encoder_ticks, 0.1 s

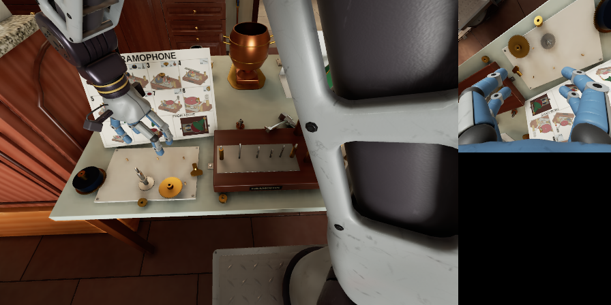R joints -49 25 105 -4 54 -10, 649 382 176, 0 -8 -100, 47 88 -7, 88, tips 18 -52 147, 18 52 147, -18 52 147, -18 -52 147. Torso joints 339. Base. Head -3 53. Camera 310 187 554, 61 -3 -79, -4 -100 0
1486,2334,3241,2005,2659,1929,88,18,-52,147,18,52,147,-18,52,147,-18,-52,147,339,0,0,2048,2019,2646

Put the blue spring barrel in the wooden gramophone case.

1442,2393,3163,2006,2679,1999,88,18,-52,147,18,52,146,-18,52,146,-18,-52,146,339,0,0,2048,2019,2646
